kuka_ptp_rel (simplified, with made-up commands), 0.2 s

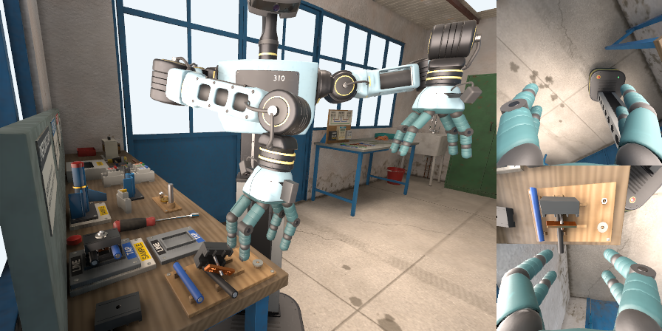R joints 86 2 -101 61 86 -84 -68, 533 -6 104, 4 -14 -99, -61 78 -13, 71, tips 19 -45 132, 19 43 132, -19 43 133, -19 -44 133. L joints 3 98 7 124 102 -94 124, 365 361 253, 0 0 -100, 0 -100 0, 112, tips 19 66 131, 19 -66 131, -19 -66 131, -19 66 131. Torso joints 777. Base. Camera 922 -12 327, -97 -4 -22, -5 100 3

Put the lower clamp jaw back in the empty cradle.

R: PTP_REL {A1 0.08, A2 -0.05, A3 -2.78, A4 1.90, A5 0.49, A6 -7.17, A7 2.09}
R: GRIP(81.3)
R: SET_thumb({thumb_x 0.0, thumb_y -11.0, thumb_z -0.2})
R: SET_index({index_x 0.0, index_y 17.2, index_z -0.6})
R: SET_middle({middle_x 0.0, middle_y 17.3, middle_z -0.6})
R: SET_ring({ring_x 0.0, ring_y -16.3, ring_z -0.6})
L: PTP_REL {A1 -0.20, A2 0.14, A3 0.09, A4 -0.05, A5 0.06, A6 0.14, A7 -0.03}
